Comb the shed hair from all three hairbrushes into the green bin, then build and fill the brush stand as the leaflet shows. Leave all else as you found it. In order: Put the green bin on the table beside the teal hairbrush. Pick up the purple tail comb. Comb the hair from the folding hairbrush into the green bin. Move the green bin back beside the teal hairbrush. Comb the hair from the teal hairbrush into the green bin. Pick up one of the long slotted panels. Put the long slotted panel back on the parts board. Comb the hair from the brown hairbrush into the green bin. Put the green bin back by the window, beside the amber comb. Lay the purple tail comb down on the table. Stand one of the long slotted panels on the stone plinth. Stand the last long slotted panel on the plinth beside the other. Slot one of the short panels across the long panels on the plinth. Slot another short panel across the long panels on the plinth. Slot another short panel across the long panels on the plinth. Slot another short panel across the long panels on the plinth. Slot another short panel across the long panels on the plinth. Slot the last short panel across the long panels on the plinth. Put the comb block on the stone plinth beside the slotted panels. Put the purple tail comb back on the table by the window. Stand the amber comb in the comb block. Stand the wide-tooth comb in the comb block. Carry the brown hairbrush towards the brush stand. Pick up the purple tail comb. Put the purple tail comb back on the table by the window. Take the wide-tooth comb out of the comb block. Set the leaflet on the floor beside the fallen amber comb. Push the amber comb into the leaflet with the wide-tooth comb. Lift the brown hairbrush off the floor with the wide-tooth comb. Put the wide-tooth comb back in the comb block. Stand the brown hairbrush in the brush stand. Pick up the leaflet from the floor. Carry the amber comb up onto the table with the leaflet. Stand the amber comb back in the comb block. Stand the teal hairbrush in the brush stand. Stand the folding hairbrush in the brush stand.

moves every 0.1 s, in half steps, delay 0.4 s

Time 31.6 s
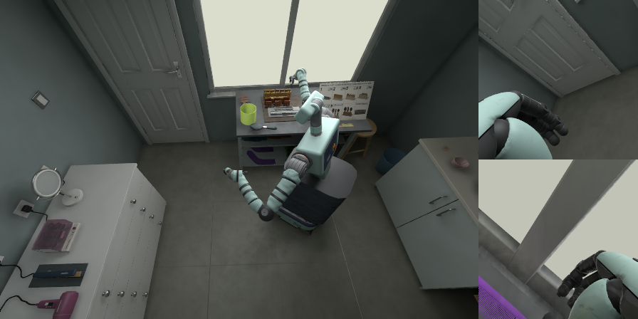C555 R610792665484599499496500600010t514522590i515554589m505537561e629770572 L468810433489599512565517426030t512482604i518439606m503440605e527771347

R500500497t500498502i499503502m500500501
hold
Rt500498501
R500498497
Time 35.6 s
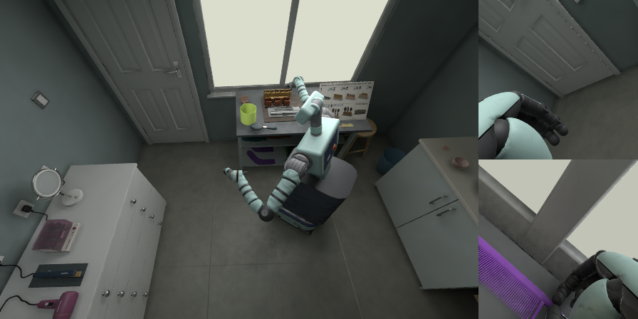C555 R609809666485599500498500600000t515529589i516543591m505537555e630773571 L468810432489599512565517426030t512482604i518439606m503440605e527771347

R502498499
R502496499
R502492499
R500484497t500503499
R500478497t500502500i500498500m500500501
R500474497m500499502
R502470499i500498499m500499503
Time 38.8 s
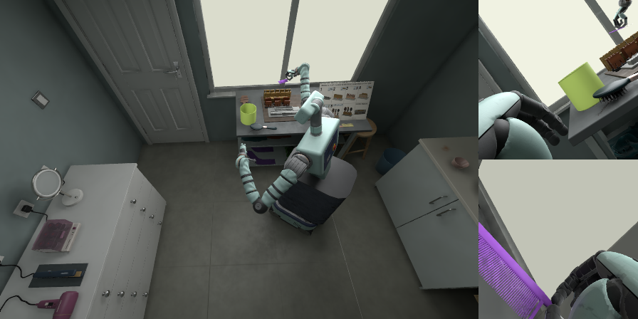C555 R596768652476597506446481582000t515530591i516543592m505537554e626770572 L500786474515580558514556419030t512482604i518439606m503440605e520784364

R459490443497476500500 L560462580536528501500
R459490443497476500500 L560464580534528503500
R459490440497474500500 L557464579533528501500
R459490440500474500500e476508490 L557466579530528501500
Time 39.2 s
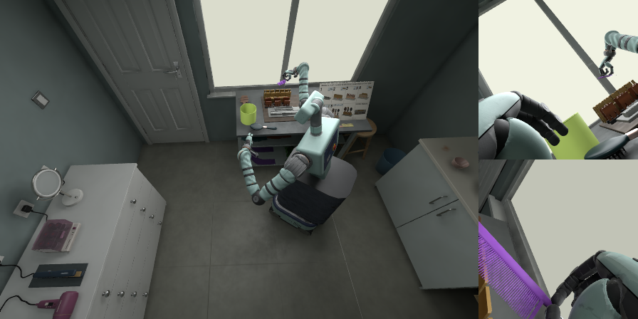C555 R588763641474597503431479569000t515530591i516543592m505538553e622772570 L514778492530564571498575434030t512482604i518439606m503440605e519795382

R458492442500476500500e477508489 L559468578527526500500
R458490442497476500500e491506494 L555472573523524501500
R459490440497474500500e511504502 L548478564517522503500
R459492440497474500500 L537484547511516502500
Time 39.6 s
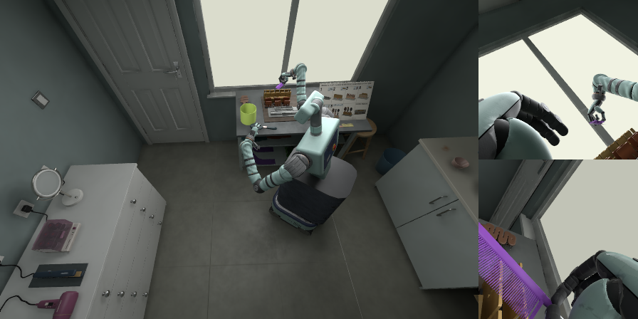C555 R579762629475597498419480555000t515530591i516543592m505538553e618775568 L527770511546545577485589457030t512482604i518439606m503440605e523802407

R459490440497476500500 L525488531506510501500
R458488442500476500500 L512494513503504500500
R458490442500474500500e501496502 L504496502
R459492440498474501500 L500496497
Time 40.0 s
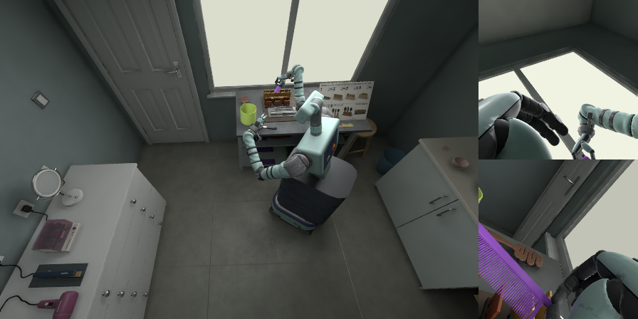C555 R570761617477597494410481540000t515530591i516543592m505538553e617777567 L539764528560532573477595477030t512482604i518439606m503440605e528800429

R461492442497476500500
R458490442497476500500
R458490442498474501500e471496494
R458490442498476501500e465496493
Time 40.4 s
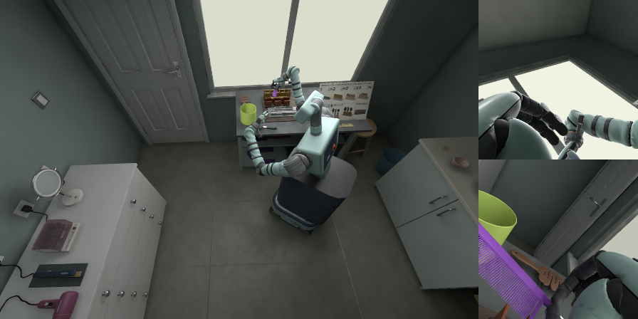C555 R561760604479597490404482522000t515530590i516543592m505538553e618777567 L543763532564530571476595481030t512482604i518439606m503440605e529798435

R458490442499476498500t500505498i501496498e465494493
R461490442499476498500t500504498e465492493
R461492442500476500500t500505498e466494490
R467496440500474500500t500504498e469498488
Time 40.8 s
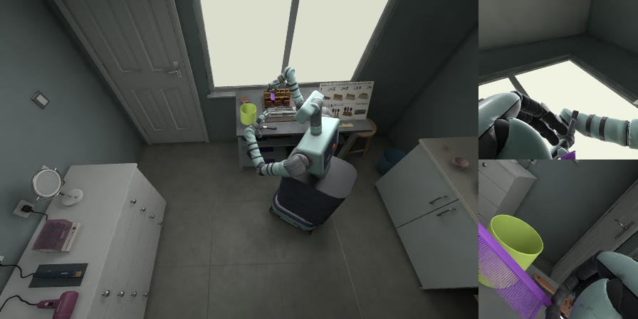C555 R552758592482597486402482504000t515530590i516543592m505538553e615776567 L543763532564530571476595481030t512482604i518439606m503440605e529798435

R477502440502474499500t500503498i500497498m500499501e476502488
R489512441504474499500m500499502e486510488
R498520440507472500500m500499503e493518487
R508526440509470499500t500504498m500500502e506518491
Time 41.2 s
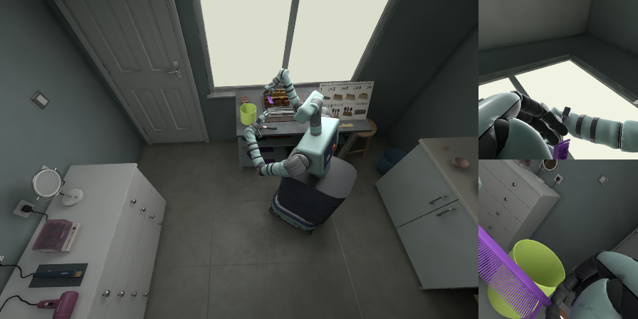C555 R543757579486598483402483486000t515530591i516543592m505538553e609774565 L543763532564530571476595481030t512482604i518439606m503440605e529798435

R513528439508470497500i501496498e516514498
R515528445508472497500t500505498m500501499e516514498
R512526452508476497500i501495497
R509516464506482498500m500500498
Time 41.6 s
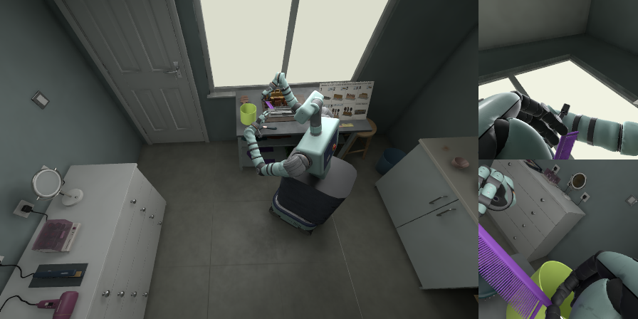C555 R540761567490598484407485466000t515530590i516543592m505537555e606776563 L543763532564530571476595481030t512482604i518439606m503440605e529798435

R507508475502488499500m500500498
R505504486
Rt500503498i501497498
Rm500500502
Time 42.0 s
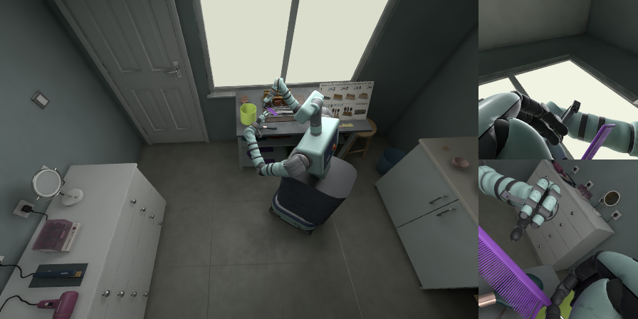C555 R543767555495599490416490447000t515530590i516543592m505537555e610780563 L543763532564530571476595481030t512482604i518439606m503440605e529798435

hold
Rt500503499m500499503
L503498500502502496500
L508502504504502492500
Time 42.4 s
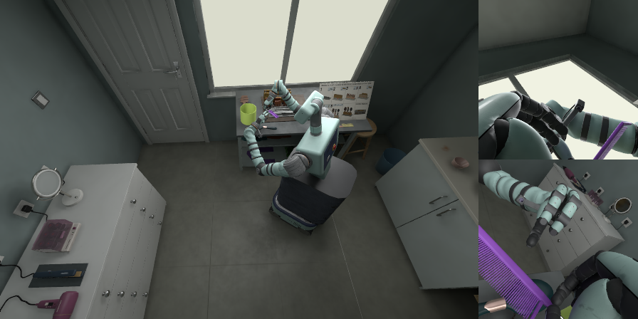C555 R543769552496599490419491442000t515530590i516543592m506537553e610781562 L543763532564530571476595481030t512482604i518439606m503440605e529798435

L511506509506502488500
L515508514508504484500
R500496497 L516510515509504481500
L515510514509504481500
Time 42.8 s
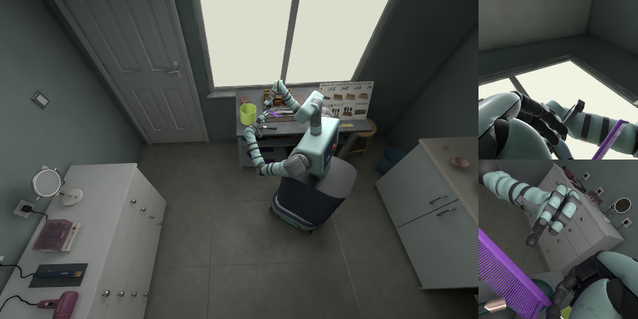C555 R543769552496599490419491442000t515530590i517543592m506537556e610781562 L543763533564529571477596482030t512482604i518439606m503440605e530798435

L513508511507502485500e516498515
L509504506506502491500e503496508
Le499496506
hold
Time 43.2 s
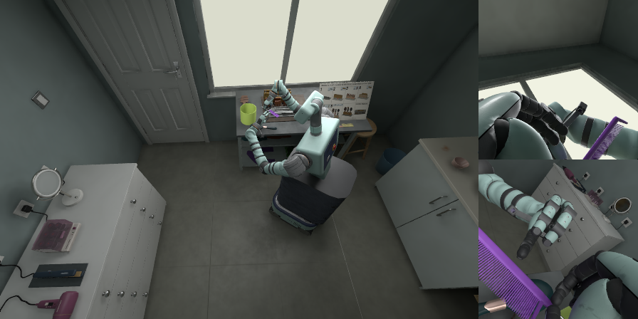C555 R543769552496599490419491442000t515530591i517543592m506536557e610781562 L546765536569517570488598488030t512482604i518439606m503440605e537800439

hold
hold
L504496502
L508496504497498500500e491496501
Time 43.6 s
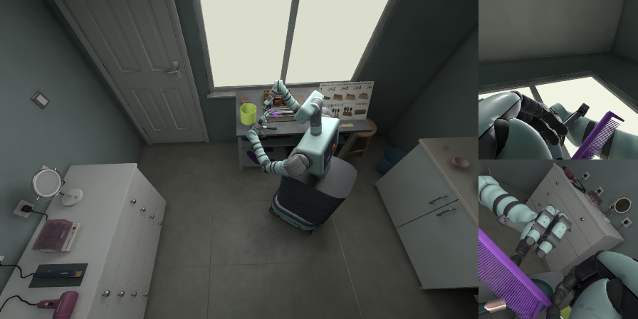C555 R543769552496599490419491442000t515530591i517543592m506536557e610781562 L548767538571509570495600492030t512482604i518439606m503440605e539800441

L513496508496496501500e489496498
L517498513496496501500e492494503
L519498516494496502500
L519496516494496502500
L514496509
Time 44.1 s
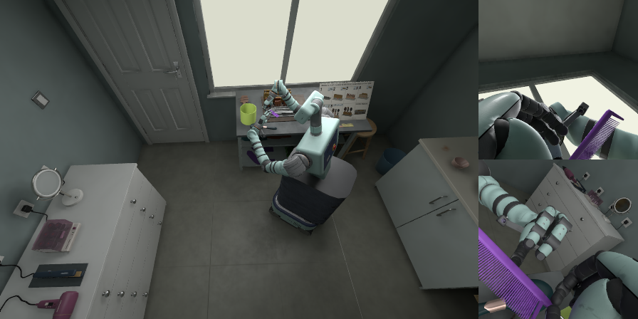C555 R543769552496599490419491442000t515530591i517543592m506536557e610781562 L548767539571510570495599491030t512482604i518439606m503440605e539800441

L511496505498498501500
L506496501
hold
hold
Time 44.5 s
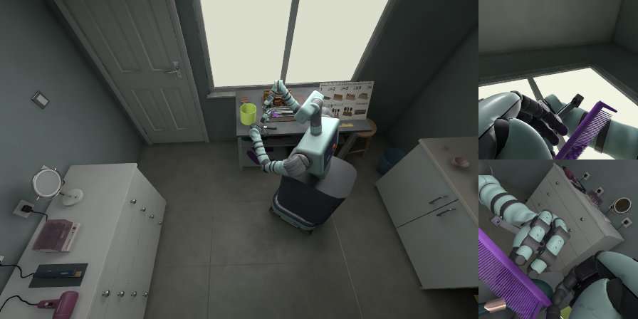C555 R543769552496599490419491442000t515530591i517543592m506536557e610781562 L552767543569513572495599487030t512482604i518439606m503440605e538799442

Lt500496500i500506500m500505500
hold
Lt500496500i500506500m500505500
Lt500496500i500506500m500505500
Li500506500m500505500
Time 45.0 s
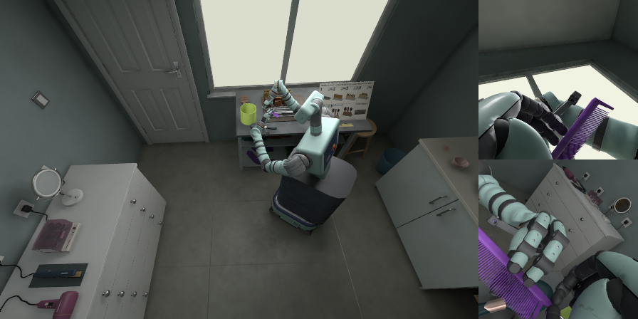C555 R543769552496599490419491442000t515530591i517543592m506536557e610781562 L553767544568514572494599486030t512482604i518439606m503440605e539799442

Lt500497500i500506499m500505500
Lt500497500i500506499m500505500
Lt500496500i500506500m500505500
Lt500496500m500505500
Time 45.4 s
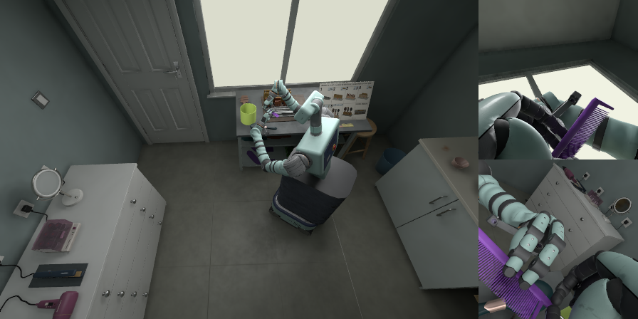C555 R543769552496599490419491442000t515530591i517543592m506536557e610781562 L553767544568514572494599486017t513477604i518447606m503447605e539799442

Lt500496500i500505500m500505500
Lt500496500m500505500
Lt500496500
Lt500499500m500501500
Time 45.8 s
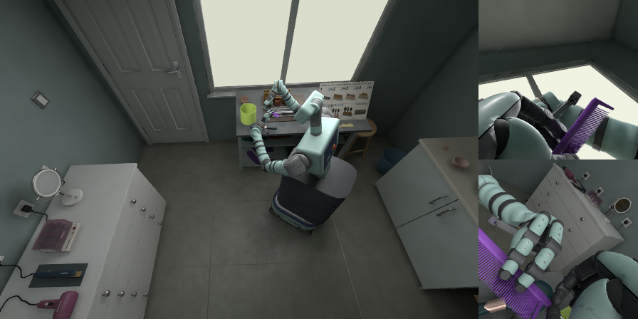C555 R543769552496599490419491442000t515530591i517543592m506536557e610781562 L553767544568514572494599486007t513473604i518454606m503453605e539799442

Lt500496499i499504499m501502499
Lt501492497i499506498m501503498
Lt501489496i499507497m501504497
hold
